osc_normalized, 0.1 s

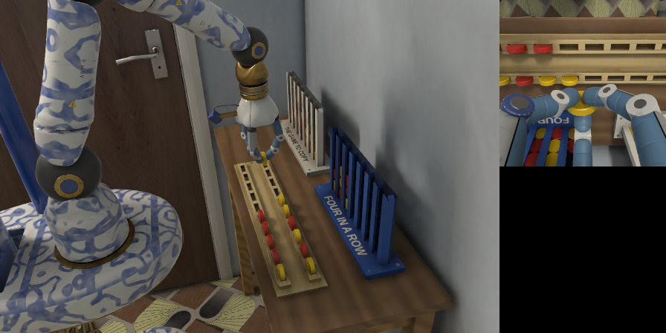R 435 106 903, 2 0 -100, 50 86 1, 9, tips 0 -12 144, 10 3 144, -13 7 145. Base. Camera 287 -728 1425, 12 83 -54, 98 -20 -9

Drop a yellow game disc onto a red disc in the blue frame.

[0.083, -0.065, 0.102, 0.000, 0.000, 0.000, 1.00, 0.000, 0.000, 0.000, 0.004, 0.007, 0.003, 0.000, 0.000, 0.000, 0.000, 0.000, 0.000]
